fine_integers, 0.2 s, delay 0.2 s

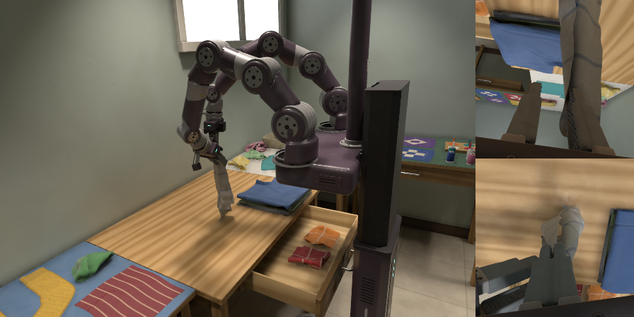R 483 25 1117, 8 4 -100, 24 -97 -2, 2. L 436 53 1078, -1 -70 -71, 100 -3 1, 30. Base. Camera -282 989 1485, 53 -78 -32, -84 -54 -7
48299,2547,111720,-30850,-3819,-1359,228,43552,5321,107837,17974,17298,-7266,3031,0,0,0

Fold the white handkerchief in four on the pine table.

48297,2565,111722,-30851,-3820,-1356,544,43533,4521,107000,17970,17290,-7260,3031,-2,0,1
